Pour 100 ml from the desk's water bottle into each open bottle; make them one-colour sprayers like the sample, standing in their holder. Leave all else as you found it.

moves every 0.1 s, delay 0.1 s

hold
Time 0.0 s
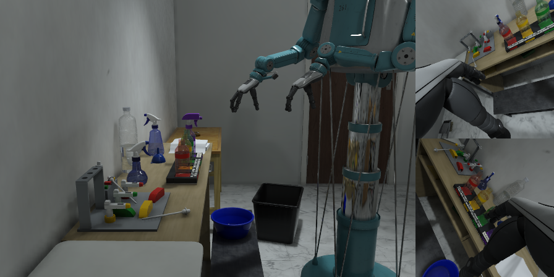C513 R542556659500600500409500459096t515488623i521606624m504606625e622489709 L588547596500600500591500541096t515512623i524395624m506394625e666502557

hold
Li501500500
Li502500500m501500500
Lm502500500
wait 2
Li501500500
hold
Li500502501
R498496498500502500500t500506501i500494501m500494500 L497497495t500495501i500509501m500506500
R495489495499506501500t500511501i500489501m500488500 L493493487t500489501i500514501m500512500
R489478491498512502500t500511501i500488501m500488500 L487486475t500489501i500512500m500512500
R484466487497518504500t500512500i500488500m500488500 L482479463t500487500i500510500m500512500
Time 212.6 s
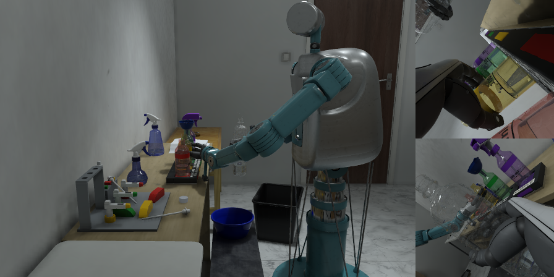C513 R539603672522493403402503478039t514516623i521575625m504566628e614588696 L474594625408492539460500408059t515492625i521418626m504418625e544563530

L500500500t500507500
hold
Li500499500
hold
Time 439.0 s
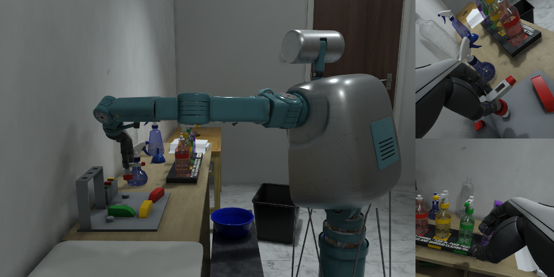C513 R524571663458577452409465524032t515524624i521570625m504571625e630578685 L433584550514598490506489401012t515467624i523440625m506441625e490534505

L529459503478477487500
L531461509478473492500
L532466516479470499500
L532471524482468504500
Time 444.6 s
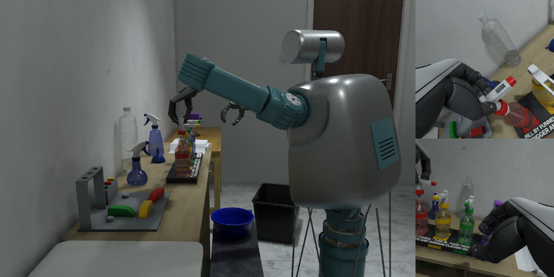C513 R524571663458577452409465524032t515524624i521570625m504571625e630578685 L473560601499600502600501493012t515467624i524440625m506441625e491511525

L500512500
L500512500e499502500
L500511500e500500501
L500508500500501500500
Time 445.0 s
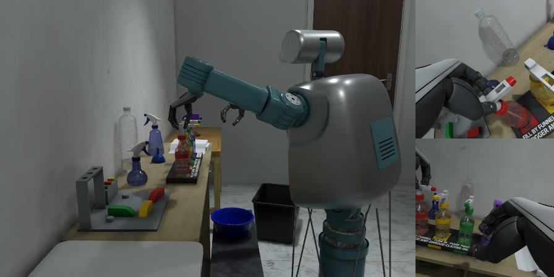C513 R524571663458577452409465524032t515524624i521570625m504571625e630578685 L473565601499600502600501493012t515467624i524440625m506441625e490512525

L500505500500508500500
L500502500500517500500
L501501499500528500500
L501501499500537500500
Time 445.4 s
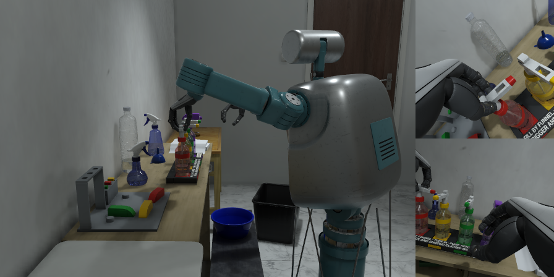C513 R524571663458577452409465524032t515524624i521570625m504571625e630578685 L473567601499600502596501471012t515467624i524440625m506441625e490516519

L501501499500541500500
L501501499500542500500e503517471
L500501499500542500500
L500501499500542500500
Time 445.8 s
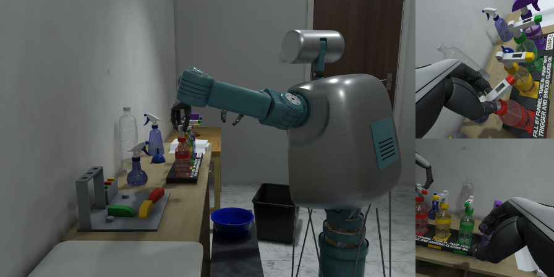C513 R524571663458577452409465524032t515524624i521570625m504571625e630578685 L474567600501600502562501422012t515467624i524440625m506441625e491523507

L500501499500542500500
L500501499500542500500
L500501499500542500500
L499501499500542500500e495502514
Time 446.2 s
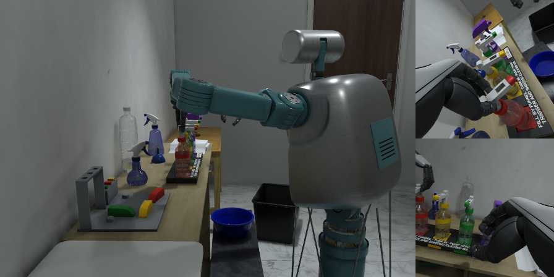C513 R524571663458577452409465524032t515524624i521570625m504571625e630578685 L474567600502600501507501400012t516467624i524440625m506441625e490527506

L499501498500542500500
L500501499500542500500
L500501499500542500500
L500501499499542501500e493496538
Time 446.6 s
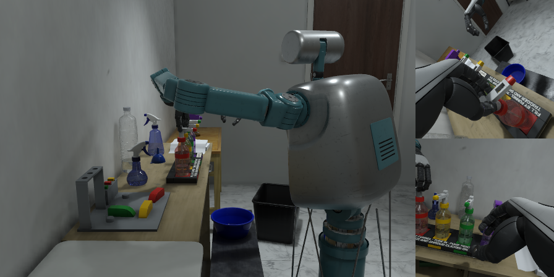C513 R524571663458577452409465524032t515524624i521570625m504571625e630578685 L474567599503600500450502413012t516467624i524440625m506441625e487528516

L499501499499542501500
L499501499500541500500
L499501500500534500500
L499501500500524501500
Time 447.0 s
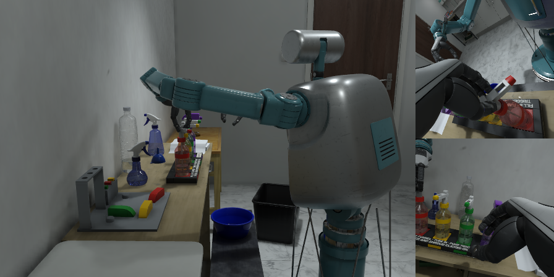C513 R524571663458577452409465524032t515524624i521570625m504571625e630578685 L474567599503600499412502453012t516467624i524440625m506441625e485528532

L500500500499513501500
hold
L500501500500501500500
hold
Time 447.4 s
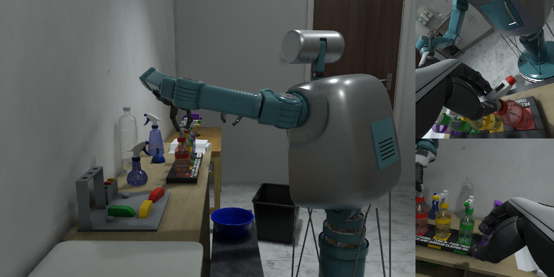C513 R524571663458577452409465524032t515524624i521570625m504571625e630578685 L474567599502600498407501464012t516467624i524440625m506441625e485528536

hold
L499500500
hold
hold
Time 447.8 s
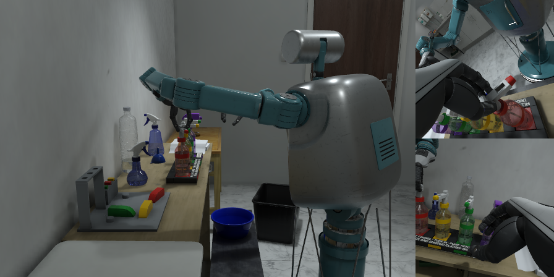C513 R524571663458577452409465524032t515524624i521570625m504571625e630578685 L473567599502600498407501464012t516467624i524440625m506441625e485528536

hold
hold
Lt500489497i499506498m500505498
Lt500497500i500502500m500501500
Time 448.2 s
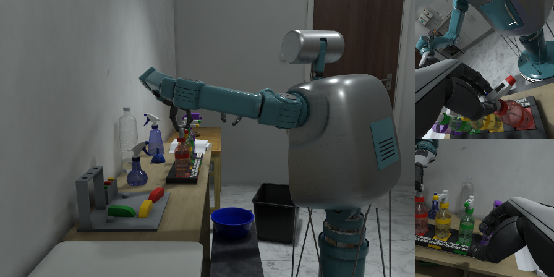C513 R524571663458577452409465524032t515524624i521570625m504571625e630578685 L473567599502600498407501464012t515467624i524440625m506441625e485528536

Lt500501500i500499500m500499500
Lt500501500i500498500m500498500
Lt500502500i500498500m500498500
Lt500502500i500498500m500498500
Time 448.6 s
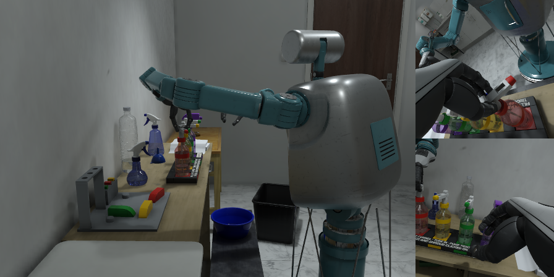C513 R524571663458577452409465524032t515524624i521570625m504571625e630578685 L473567599502600498407501464016t515470624i524438626m506439625e485528536

Lt500507500i500493500m500492500
Lt500509500i500491500m500490500
Lt500507500i500492500m500491500
hold
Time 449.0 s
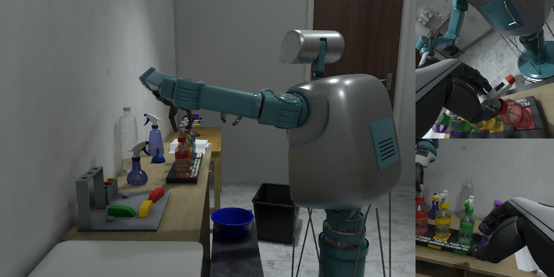C513 R524571663458577452409465524032t515524624i521570625m504571625e630578685 L473567599502600498407501464033t515477624i524429626m506429625e485528536

hold
hold
L500499500500499500500t500501500i500499500m500499500
L500495500500496500500e501495496
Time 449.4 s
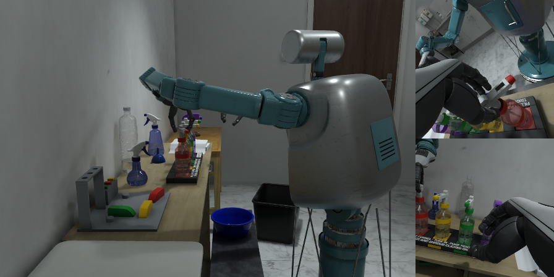C513 R524571663458577452409465524032t515524624i521570625m504571625e630578685 L473567599502600498407501464036t515479624i524428626m506427625e485528536

L500490500500492500500t500501500e501491494
L500485500500486500500
L500484500500478500500
L500490500500468501500
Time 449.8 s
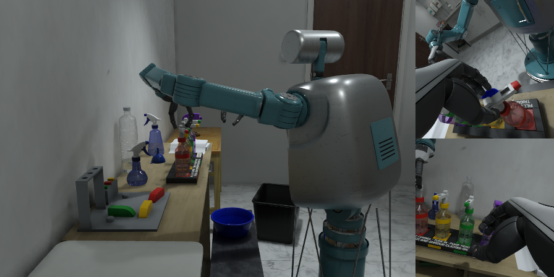C513 R524571663458577452409465524032t515524624i521570625m504571625e630578685 L473561599502600499416501446037t515479624i524427626m506427625e486525531

L500496500500459501500
L500500501500451500500e507500455
L500500501501447500500
L500500500501447500500
